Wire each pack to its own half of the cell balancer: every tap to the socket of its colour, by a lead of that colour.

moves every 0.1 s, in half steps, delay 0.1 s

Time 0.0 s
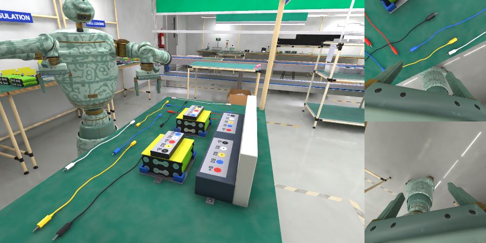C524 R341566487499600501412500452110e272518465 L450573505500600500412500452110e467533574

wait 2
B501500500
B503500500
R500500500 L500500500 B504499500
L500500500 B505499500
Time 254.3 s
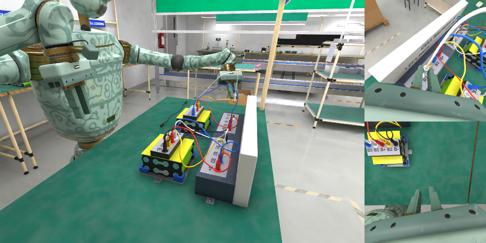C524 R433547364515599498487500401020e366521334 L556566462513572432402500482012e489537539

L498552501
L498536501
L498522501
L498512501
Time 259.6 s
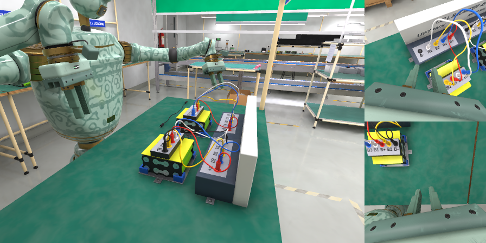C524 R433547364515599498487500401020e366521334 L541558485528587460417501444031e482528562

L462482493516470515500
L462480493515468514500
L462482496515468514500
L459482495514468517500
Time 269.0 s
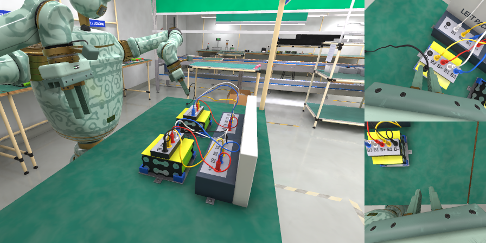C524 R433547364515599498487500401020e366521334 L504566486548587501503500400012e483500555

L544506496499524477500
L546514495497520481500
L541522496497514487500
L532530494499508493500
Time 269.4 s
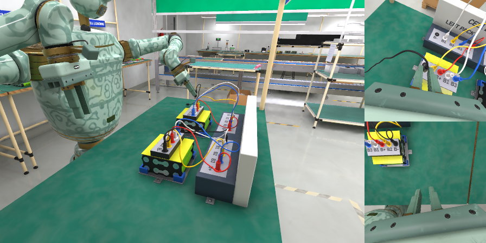C524 R433547364515599498487500401020e366521334 L514568485561579492487500401012e482507560

L519528494500504497500
L512520495
L506510498
hold
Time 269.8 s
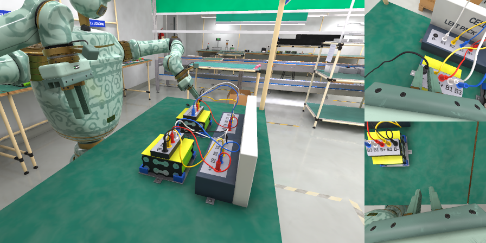C524 R433547364515599498487500401020e366521334 L518573484562578490484500401012e483512560

L500502500
hold
hold
L498498501
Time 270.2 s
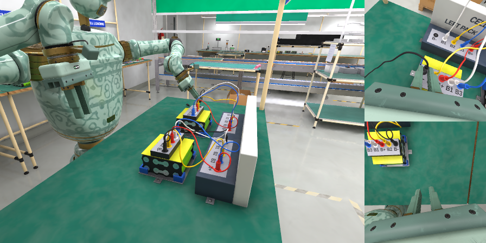C524 R433547364515599498487500401020e366521334 L518574484562578490484500401012e483513559

hold
hold
L499504498
L499510498
L497518500
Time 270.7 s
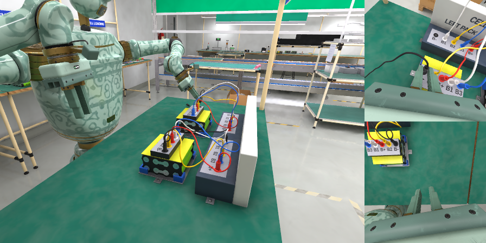C524 R433547364515599498487500401020e366521334 L518574484562578490484500401012e484513559

L498524501
L498518501
hold
hold
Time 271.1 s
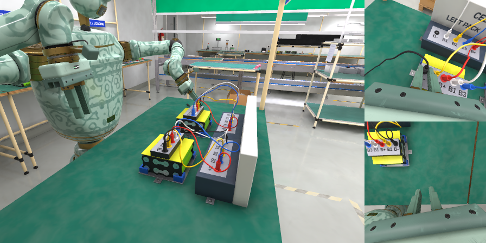C524 R433547364515599498487500401020e366521334 L518578484563577490484500401012e484515559

L498512501
L498520501
L500524500
L498528501
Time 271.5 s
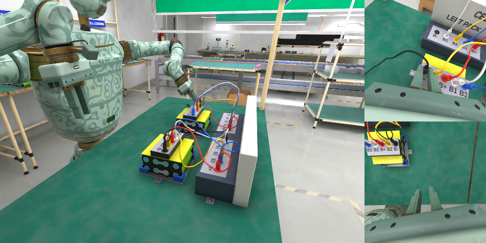C524 R433547364515599498487500401020e366521334 L518579484563577490484500401012e484516559

L498528501
L500526500
hold
hold
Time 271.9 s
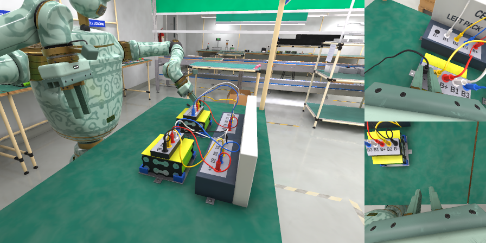C524 R433547364515599498487500401020e366521334 L518580484564576490484500401012e484517558

L498512501
L498504501
L498498501e500488500
L500496500
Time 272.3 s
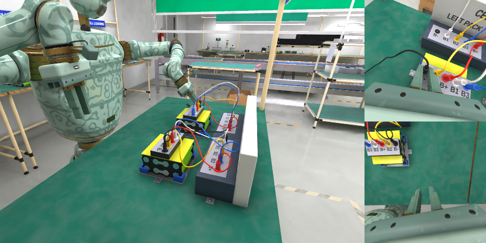C524 R433548364515599498487500401020e366521334 L518580484564577490484500401012e484517559

hold
hold
L498494501
hold
L497494500500500500510
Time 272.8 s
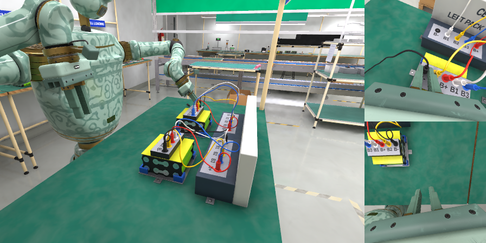C524 R433547364515599498487500401020e366521334 L518580484562578490484500401012e484516558

L497494500500500500507
hold
hold
L501502502
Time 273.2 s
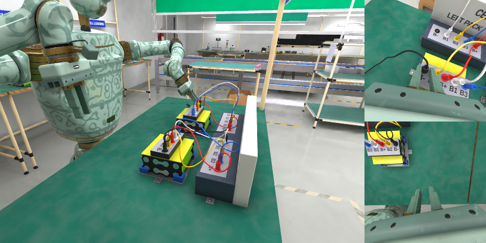C524 R433547364515599498487500401020e366521334 L518579484562578490484500401019e484515558

hold
hold
hold
L490476501
L481448503
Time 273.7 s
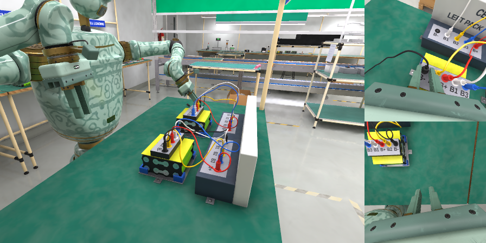C524 R433547364515599498487500401020e366521334 L518580484562578490484500401019e484515558

L470422505
L467410510501500504500
L472436535503502516500
L480472559505504527500
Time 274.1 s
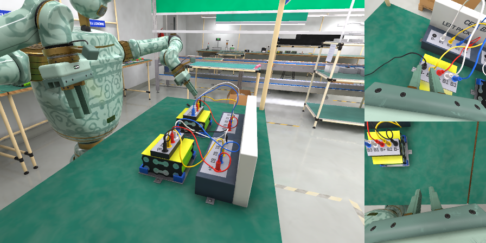C524 R433547364515599498487500401020e366521334 L513564485561578490484500401019e481507562

L486496564506510532500
L491512557507516533512
L495516549507518533500
L496516548509520532500
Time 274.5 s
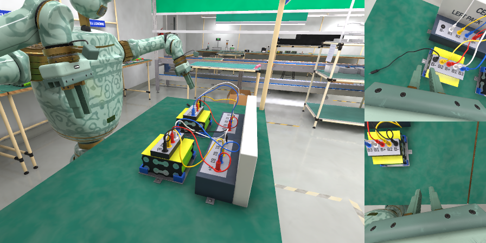C524 R433547365515599498487500401020e366521334 L509562498542590490476500403019e473507574

L496516548510522531500
L495516546512524529500
L495516544513524528500
L495514544514524525500
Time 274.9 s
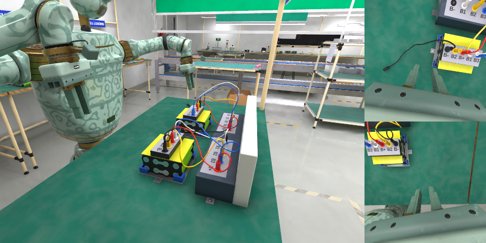C524 R433547364515599498487500401020e366521334 L509566508518598492460500408031e470510579

L496514545514524525500
L496514545516522525500e508492491
L495516544518522524500
L495514544519524523500
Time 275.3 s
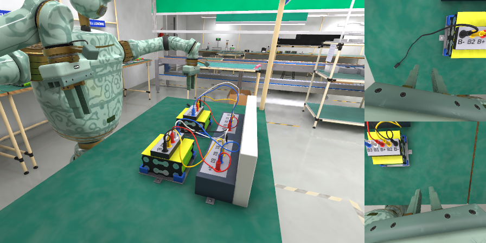C524 R433547364515599498487500401020e366521334 L508569518498600501444499417031e470510578

L496516545519524523500
L496516545521524522500
L495514544523522520500
L495514544523522520500
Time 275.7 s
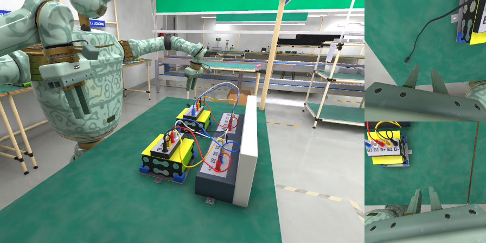C524 R433547364515599498487500401020e366521334 L507573528482597517430500428031e473510575

L497516542523524520500
L497518542523524517500
L495520544524524516500
L495520544526524515500
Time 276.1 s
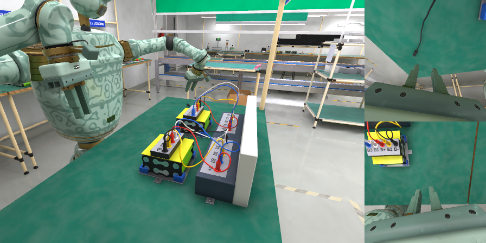C524 R433547364515599498487500401020e366521334 L506576537473589537419499442031e477510571

L496524545527524513500
L495532546526524512500
L495540549521522509500
L495544549515514505500
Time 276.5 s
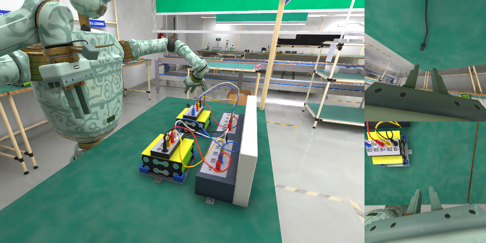C524 R433547364515599498487500401020e366521334 L505582547473576559409500458031e479513567

L496540538508508503500
L498530523
L498516510
L498504504
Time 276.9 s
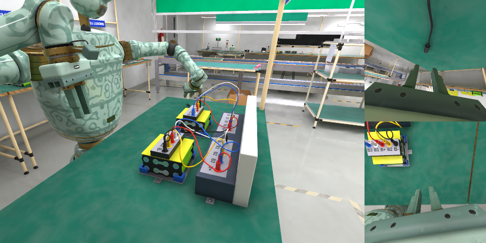C524 R433547364515599498487500401020e366521334 L505591555475571566407500464031e479518569

hold
hold
hold
L503516500500500500491
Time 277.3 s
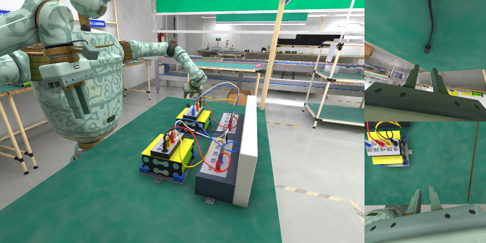C524 R433547364515599498487500401020e366521334 L505592556475571566407500464031e478519569

L506534498500498500500
L506544498
L506544498
L503540500
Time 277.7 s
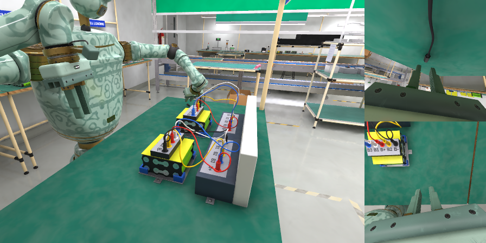C524 R433547364515599498487500401020e366521334 L506599555474571566407500463022e480523567

L500532500
L500522500
L500514500500500500500
hold
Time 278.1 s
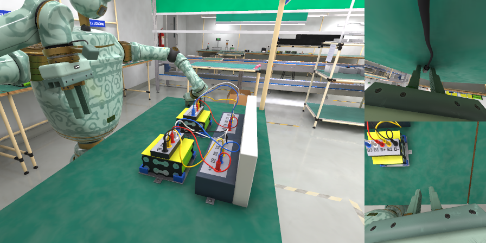C524 R433547364515599498487500401020e366521334 L506605555474571566407500464022e481527565

L498506501500498500478
hold
hold
hold
hold
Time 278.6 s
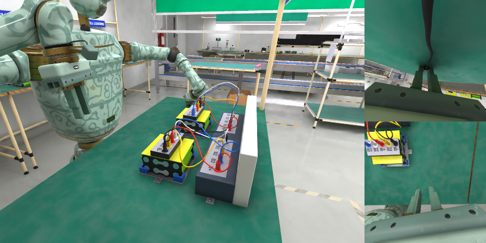C524 R433547364515599498487500401020e366521334 L506605555474570566407500463012e481527564

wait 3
L499480498
L500452497497502500500
L507422489495502497500
L515404477489502496500
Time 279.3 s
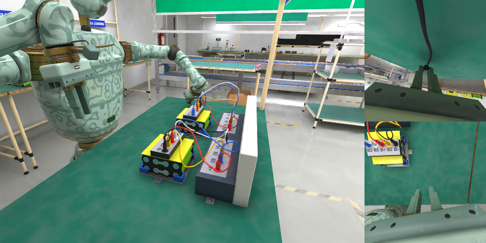C524 R433547364515599498487500401020e366521334 L507598555475571565407500464012e480524566

L526404462481504493500
L531412450474506491500
L534428445470508489500
L536440443467508489500
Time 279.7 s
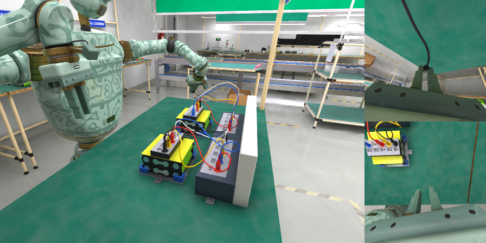C524 R433547364515599498487500401020e366521334 L512579546482583553405500467012e478513569

L539448441465508490500
L540454439464508489500
L541460434462510490500
L541462434462510490500
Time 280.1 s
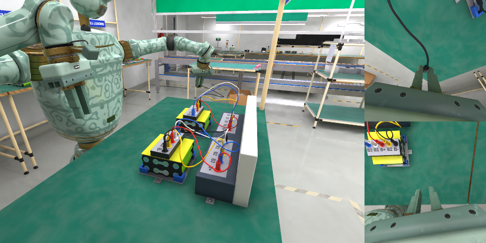C524 R433547364515599498487500401020e366521334 L521568532492595530404500473012e477510569

L542464432464508491500
L542468432464508491500
L542472432464508491500
L544472431464508491500
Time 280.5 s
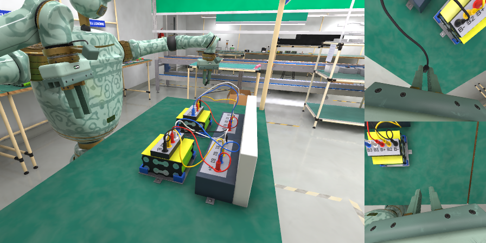C524 R433547364515599498487500401020e366521334 L530560517499600504402500480012e479511566

L545472430462508493500
L545472430462508493500
L544472431462508493500
L542472430464508494500
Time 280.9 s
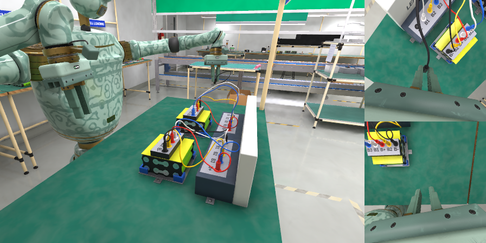C524 R433547364515599498487500401020e366521334 L540554502503597476401500487012e483513561

L542472430462508496500
L542472430462508496500
L547474428462508496500
L547480426463508497500
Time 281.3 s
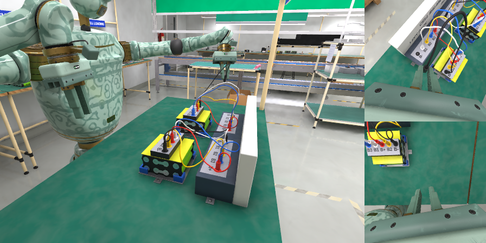C524 R433547364515599498487500401020e366521334 L550547487503586450400500494012e487515552

L544510428467506499500
L539544438473504499500
L524578464482502497500
L507600489490500498500
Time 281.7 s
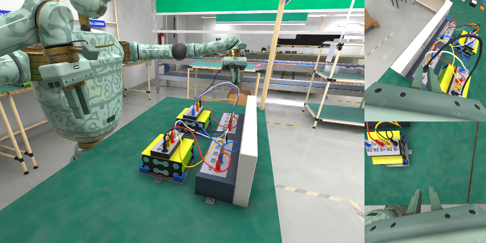C524 R433547364515599498487500401020e366521334 L559552472501573431400500499012e491521535

L498600501
L498586501
L497570500
L497554500
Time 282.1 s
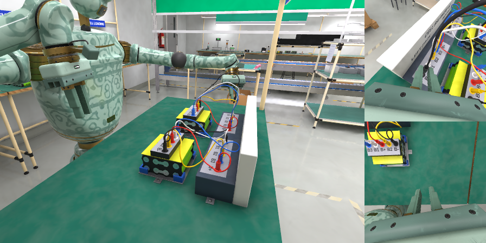C524 R433547364515599498487500401020e366521334 L559572472501571430400500499012e490532534

L498538501e499510490
L498524501e502502493
L498512501500500500500
L498506501
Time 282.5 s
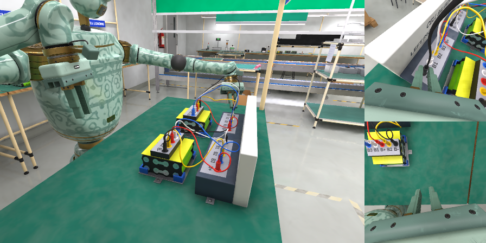C524 R433547364515599498487500401020e366521334 L559580472501571430400500499012e490535533

hold
hold
hold
L500504497
L499512496
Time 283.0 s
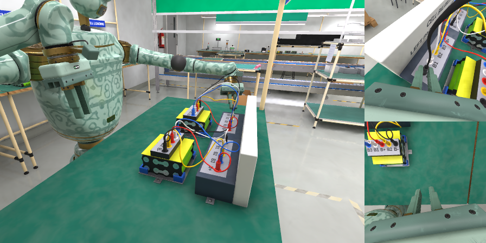C524 R433547364515599498487500401020e366521334 L559580472501571430400500498012e490536533

L500522497
L500526500
L498516501
L498508501
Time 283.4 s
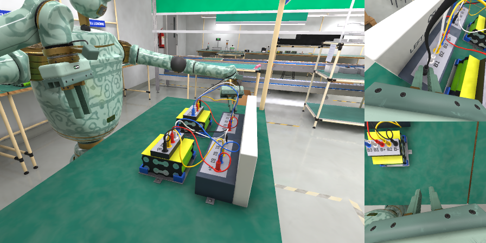C524 R433547364515599498487500401020e366521334 L559584471501571429400500499013e489537530

hold
hold
L500512500
L500518500
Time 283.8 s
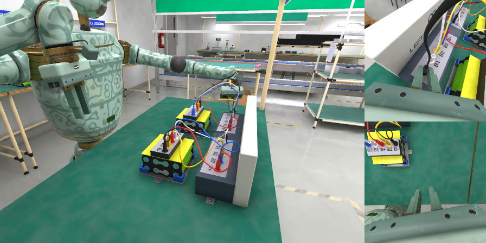C524 R433547364515599498487500401020e366521334 L559584471501570429400500498012e489538531

hold
hold
hold
L500514500
L500518500
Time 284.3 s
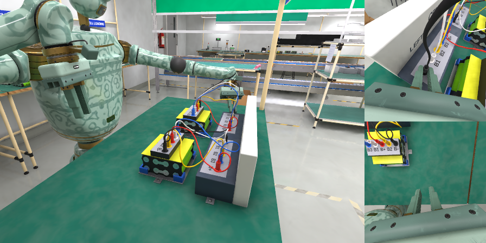C524 R433547364515599498487500401020e366521334 L559585471501570429400500498012e489538529

L500526500
L500534500
L500536500
L500530500
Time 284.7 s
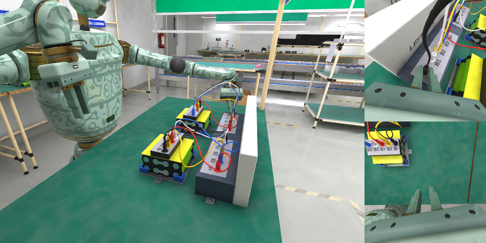C524 R432547364515599498487500401020e366521334 L559587471501569428400501499013e489539528

hold
L500528500
L500518500
L500506500
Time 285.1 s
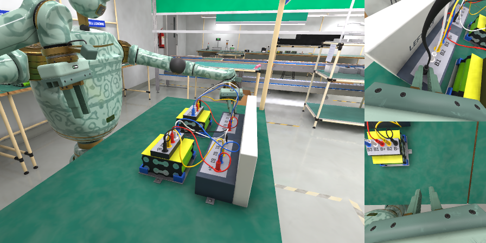C524 R432547364515599498487500401020e366521334 L559587471502569428400501499012e489539528

L500500500
L500498500
L500496500
hold
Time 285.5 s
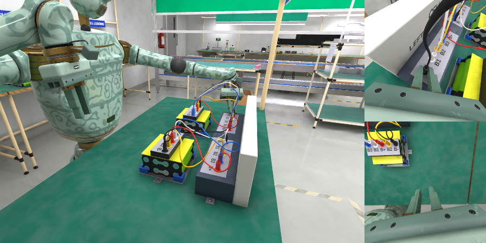C524 R433547364515599498487500401020e366521334 L559587471501571429400500499012e489539530

hold
L500496500500500500510
L500496500500500500507
hold
hold
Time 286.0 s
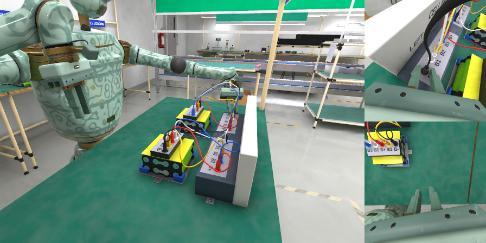C524 R433547364515599498487500401020e366521334 L559586471501571429400500499020e489538529

hold
hold
L498488513
L498476525
L500464537
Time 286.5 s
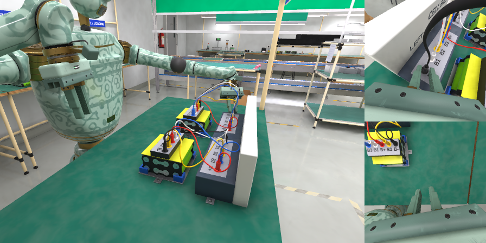C524 R433547364515599498487500401020e366521334 L559584473501571430400500499019e489538531

L499454545
L498440559
L494428570
L481426574500498500500e484466582
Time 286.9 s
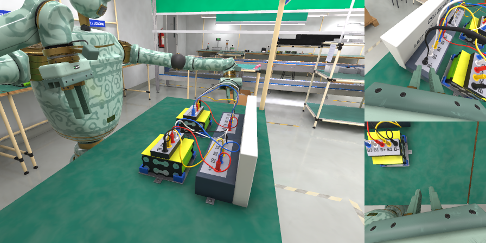C524 R433547364515599498487500401020e366521334 L559573484501571430400500498019e489535541

L465432570503494500500
L448440563510486502500
L436450552515478503500
L434462540518472503500
